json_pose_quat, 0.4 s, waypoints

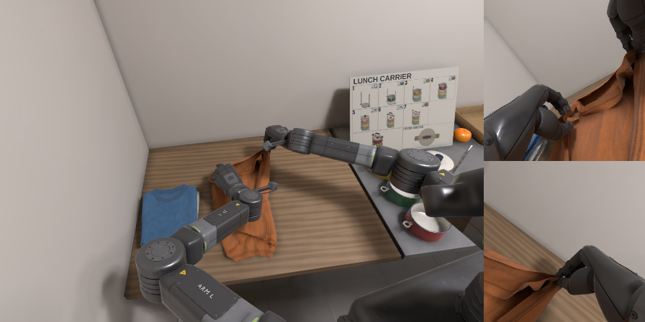R 747 5 73, 34 14 -93, 94 0 34, 0, tips 14 40 125, 24 47 125, 2 48 125, -10 43 56, -22 42 51. L 675 194 45, 62 12 -77, -75 -16 -64, 19, tips 15 -30 125, 24 -63 126, 6 -64 126, -10 -40 66, -21 -39 60. Base. Camera 15 307 764, 69 -19 -69, -30 -95 -4
{"right": {"position": [0.747, 0.005, 0.073], "rotation": [0.074, 0.685, 0.704, 0.172], "gripper": 0.000, "thumb": [0.014, 0.040, 0.125], "index": [0.024, 0.047, 0.125], "middle": [0.002, 0.048, 0.125], "ring": [-0.010, 0.043, 0.056], "little": [-0.022, 0.042, 0.051]}, "left": {"position": [0.675, 0.194, 0.045], "rotation": [0.261, -0.731, 0.593, -0.216], "gripper": 0.019, "thumb": [0.015, -0.030, 0.125], "index": [0.024, -0.063, 0.126], "middle": [0.006, -0.064, 0.126], "ring": [-0.010, -0.040, 0.066], "little": [-0.021, -0.039, 0.060]}, "base": [0.000, 0.000, 0.000]}

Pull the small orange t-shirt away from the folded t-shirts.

{"right": {"position": [0.747, 0.006, 0.074], "thumb": [0.017, 0.063, 0.116], "index": [0.020, 0.037, 0.120], "middle": [0.005, 0.039, 0.120], "ring": [-0.011, 0.042, 0.056]}, "left": {"position": [0.681, 0.195, 0.029], "rotation": [0.264, -0.732, 0.591, -0.214]}}
